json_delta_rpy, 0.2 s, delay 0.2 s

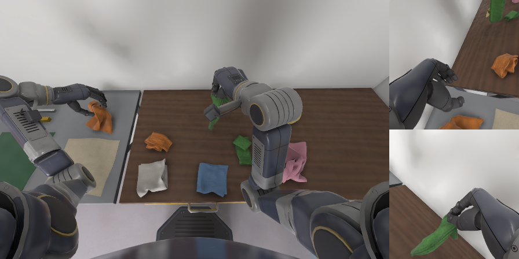R 468 -69 1113, 42 13 -90, 85 27 44, 0, tips 18 44 124, 22 51 126, 8 52 126, -13 47 121, -28 49 109. L 495 372 1002, 15 -19 -97, -61 75 -25, 40, tips 15 -19 125, 21 -74 126, 4 -75 125, -12 -75 122, -28 -77 109. Base. Head 0 57. Camera 103 1 1471, 54 0 -84, 0 -100 0

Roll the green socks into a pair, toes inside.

{"right": {"position": {"x": 1.1, "y": -0.5, "z": -1.3}}}
